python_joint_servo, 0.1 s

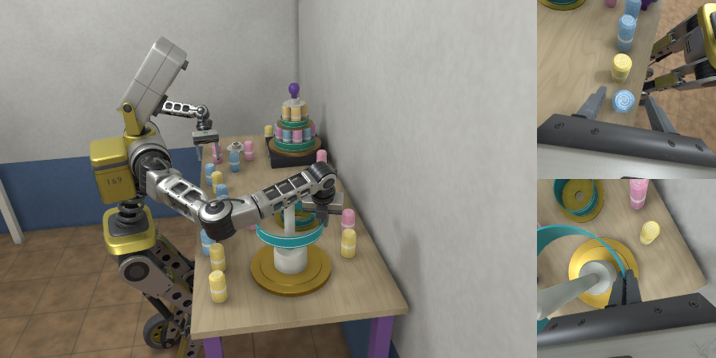R joints 80 71 -67 75 -81 90 -52, 486 -447 989, 19 28 -94, 83 -55 0, 3. L joints 86 89 -96 117 -55 70 -81, 313 268 929, -10 -63 -77, -99 16 0, 68. Torso joints 387. Base. Camera -13 -1344 1707, 30 82 -48, 93 -37 -5
right.servo_j([1.388, 1.238, -1.164, 1.305, -1.417, 1.569, -0.914])
right.gripper.move(0.003)
left.servo_j([1.493, 1.549, -1.675, 2.047, -0.960, 1.229, -1.410])
left.gripper.move(0.068)
torso.move(0.387)
base.move(0.000, 0.000, 0.000)

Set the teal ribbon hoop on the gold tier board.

right.servo_j([1.318, 1.248, -1.178, 1.315, -1.411, 1.489, -0.934])
right.gripper.move(0.000)
